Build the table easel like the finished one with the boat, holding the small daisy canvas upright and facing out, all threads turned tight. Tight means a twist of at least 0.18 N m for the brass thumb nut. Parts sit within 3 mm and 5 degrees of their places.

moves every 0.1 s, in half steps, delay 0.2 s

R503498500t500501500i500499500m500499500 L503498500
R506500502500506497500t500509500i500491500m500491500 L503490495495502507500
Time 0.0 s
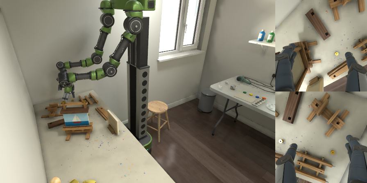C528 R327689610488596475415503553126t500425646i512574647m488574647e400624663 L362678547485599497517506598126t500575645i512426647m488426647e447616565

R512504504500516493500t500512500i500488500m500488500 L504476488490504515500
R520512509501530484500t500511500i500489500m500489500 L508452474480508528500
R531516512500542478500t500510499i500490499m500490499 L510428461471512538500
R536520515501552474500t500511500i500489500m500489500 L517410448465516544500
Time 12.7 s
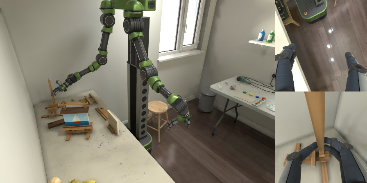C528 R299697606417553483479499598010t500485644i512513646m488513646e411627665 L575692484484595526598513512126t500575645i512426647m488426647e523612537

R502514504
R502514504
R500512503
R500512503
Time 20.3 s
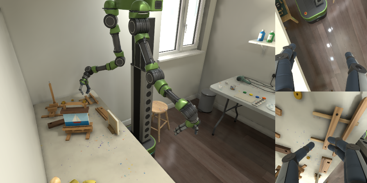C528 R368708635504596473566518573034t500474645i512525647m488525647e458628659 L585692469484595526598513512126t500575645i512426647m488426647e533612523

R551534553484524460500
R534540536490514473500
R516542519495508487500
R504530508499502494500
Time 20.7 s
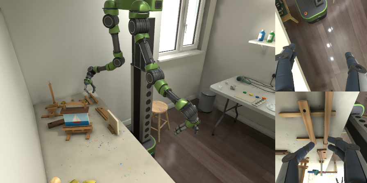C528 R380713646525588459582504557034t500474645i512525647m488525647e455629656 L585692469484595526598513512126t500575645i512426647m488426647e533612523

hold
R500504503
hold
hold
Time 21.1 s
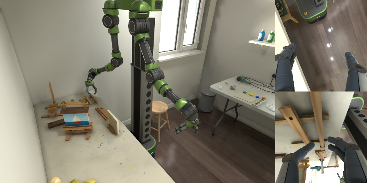C528 R382718648529585455584500554034t500474645i512525647m488525647e451629656 L585692469484595526598513512126t500575645i512426647m488426647e533612522

R500514503t500502500i500498500m500498500
R500530503t500508498i500494499m500494499
R499540502t500503499i500497499m500498499
R498542503502500501500t500509497i500493498m500493498
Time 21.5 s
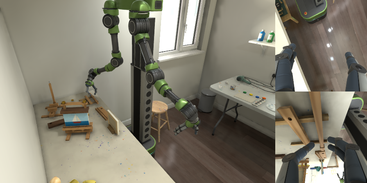C528 R382719648529585456584500555033t500475645i512524647m488524647e451629656 L585692469484595526598513512126t500575645i512426647m488426647e533612523

R499540502t500498501i500501500m500501500
R500534503i500502501m500502501
hold
R500510503
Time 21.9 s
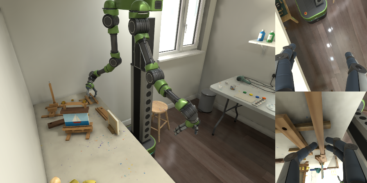C528 R382726648529585456584500555021t500481644i512519645m488520645e447630658 L585692469484595526598513512126t500575645i512426647m488426647e533612523

hold
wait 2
Rt500504500i500496500m500496500
Ri500495500m500495500
Rt500505500i500495500
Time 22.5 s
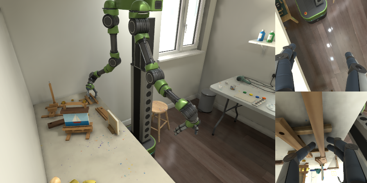C528 R382729648529585456584500555028t500477645i512522647m488523646e445630658 L585692469484595526598513512126t500575645i512426647m488426647e533612522

Rt500505500i500495500m500495500
Rt500504500i500495500m500495500
Rt500505500i500495500m500495500
Rt500505500i500495500m500495500
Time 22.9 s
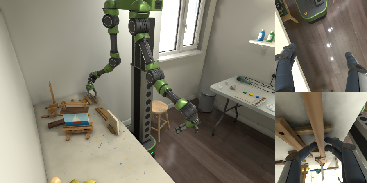C528 R382729648529585456584500555017t500483645i512516647m488517646e445630658 L585692469484595526598513512126t500575645i512426647m488426647e533612522

Rt500502499i500498499m500498499
Rt500508496i500493497m500494497
Rt500514493i500488495m500489495
R499496502t500516492i500487494m500488495
R499478502m500487495
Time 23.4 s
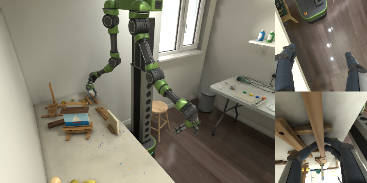C528 R382729648529585456584500555012t500485645i512514647m488514646e445630658 L585692469484595526598513512126t500575645i512426647m488426647e533612522

R500456500t500515494i500487495
R496432495500498503500t500514494
R488420486501496508500
R466422464508488520500
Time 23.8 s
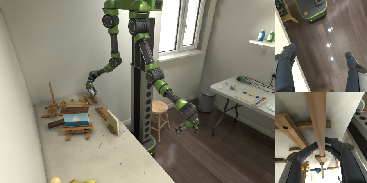C528 R382724648529585457584500555010t500486644i512514646m488514646e448630658 L585692469484595526598513512126t500575645i512426647m488426647e533612522

R444432441513480534500
R427444420516472543500
R419452409517470549500
R416456407519468553500
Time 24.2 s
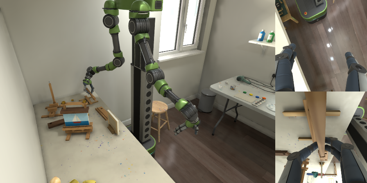C528 R375711641519591464578508562011t500486644i512514646m488514646e455629657 L585692469484595526598513512126t500575645i512426647m488426647e533612522

R415458406518468554500
R415458406518468554500
R415458406519468553500
R415460406521468554500
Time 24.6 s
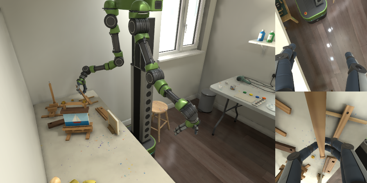C528 R360703624495597478560521578011t500486644i512514646m488514646e455629661 L585692469484595526598513512126t500575645i512426647m488426647e533612523

R415460406521468554500
R415460406519466553500
R413460408519466553500
R415460409519466553500
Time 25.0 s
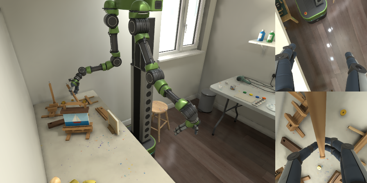C528 R346697610471595486538525589010t500486644i512514646m488514646e447630662 L585692469484595526598513512126t500575645i512426647m488426647e533612523

R417460410519468553500
R417460410519468553500
R417460410519468553500
R417462410519468553500
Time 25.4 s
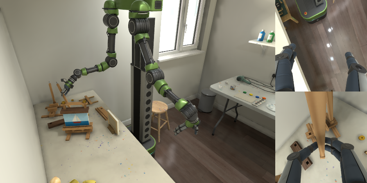C528 R328689591441580489508519598010t500486644i512514646m488514646e436630657 L585692469484595526598513512126t500575645i512426647m488426647e533612523

R419466414519468550500
R433486431516474540500
R453508452511482530500
R476526476506490516500
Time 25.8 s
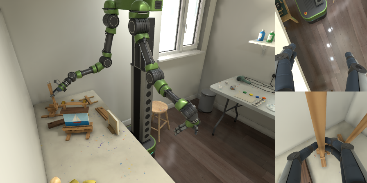C528 R314683576423563485487508599010t500486644i512514646m488514646e424627648 L585692469484595526598513512126t500575645i512426647m488426647e533612523

R490528490503494510500
R497518500
hold
hold
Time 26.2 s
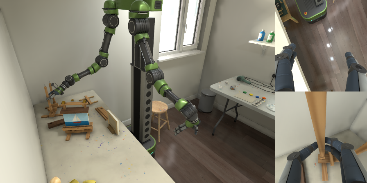C528 R307686569417552482478500598010t500486644i512514646m488514646e416625643 L585692469484595526598513512126t500575645i512426647m488426647e533612523

R500500503
hold
hold
hold
R499500502501502498500
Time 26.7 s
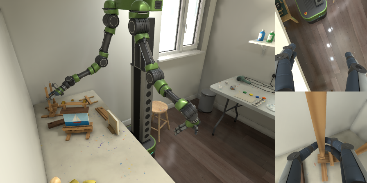C528 R307687569417552481478500598010t500486644i512514646m488514646e415624642 L585692469484595526598513512126t500575645i512426647m488426647e533612523

R498504499504506498500
R497508498
R498510499503504500500
R500512503
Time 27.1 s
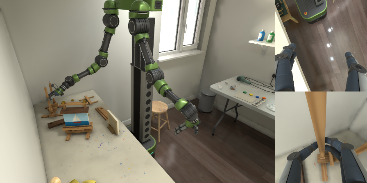C528 R307687569417553483479499598010t500486644i512514646m488514646e415624642 L585692469484595526598513512126t500575645i512426647m488426647e533612523

R500512503
R500512503t500513495i500486495
R500512503
R502512501
